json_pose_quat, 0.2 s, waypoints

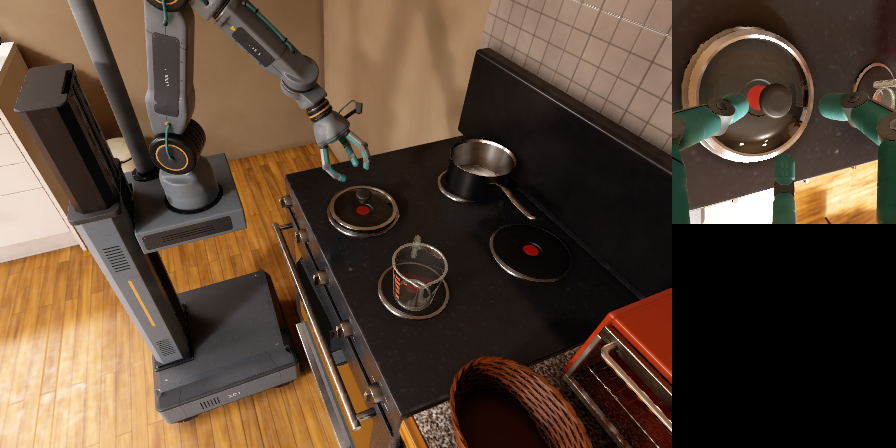R 462 -231 1039, 39 -44 -81, -43 -87 26, 60, tips 0 -38 146, 32 19 147, -32 19 147. Camera 113 -1005 1656, 26 67 -69, 93 -36 0
{"arm": {"position": [0.462, -0.231, 1.039], "rotation": [0.188, 0.934, -0.179, 0.245], "gripper": 0.060, "thumb": [0.000, -0.038, 0.146], "index": [0.032, 0.019, 0.147], "middle": [-0.032, 0.019, 0.147]}}

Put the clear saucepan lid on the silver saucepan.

{"arm": {"position": [0.471, -0.242, 1.015], "rotation": [0.188, 0.940, -0.176, 0.224], "thumb": [0.000, -0.039, 0.147], "index": [0.033, 0.019, 0.147], "middle": [-0.033, 0.019, 0.147]}}
